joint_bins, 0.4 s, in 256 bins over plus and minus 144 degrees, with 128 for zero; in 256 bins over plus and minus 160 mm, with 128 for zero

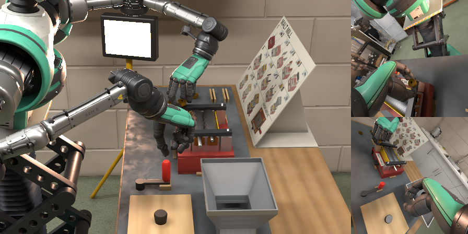R joints -25 82 42 132 88 -63 3, 415 -270 203, 0 0 -100, 82 57 0, 18, tips 15 31 124, 23 63 125, 6 64 125, -10 40 66, -21 39 60. L joints 98 33 -93 84 127 -87 -93, 457 67 148, 0 -1 -100, 78 62 -1, 32, tips 15 -23 125, 23 -70 125, 7 -70 125, -10 -41 65, -22 -40 58. Torso joints 215. Base. Camera 385 -1299 858, 3 87 -49, 100 -4 0

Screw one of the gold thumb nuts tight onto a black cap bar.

128 128 128 128 128 128 128 49 128 128 128 128 128 128 128 128 128 128 128 128 128 128 128 133 142 122 147 116 156 171 83 128 128 128 128 128 128 128 128 128 128 128 129 129 128 129 129 128 128 128
